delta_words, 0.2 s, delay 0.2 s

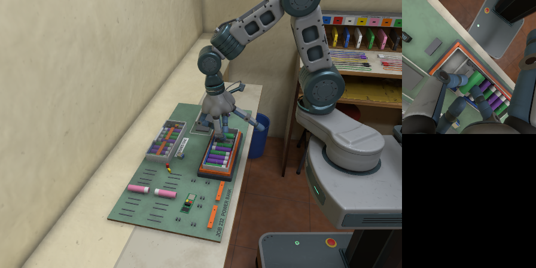R 58 613 842, 17 98 -4, -26 0 -97, 13, tips 0 -16 156, 126 0 136, 0 16 158, -20 0 125. Base. Camera 686, -2 59 81, 100 3 0

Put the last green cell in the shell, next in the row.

R down 8 away 1 cw 1 close 13t500504499i500500500m500493497r500500500
